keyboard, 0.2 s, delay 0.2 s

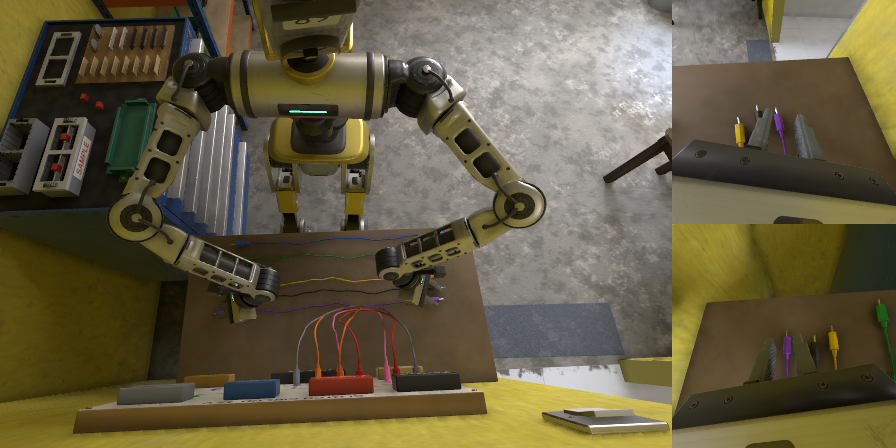R -300 888 103, -69 71 -17, -24 0 97, 25. L 262 888 137, 67 70 -23, -33 0 -94, 31. Base. Camera 952, 0 93 36, 100 0 0

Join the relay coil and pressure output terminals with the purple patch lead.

L> d1
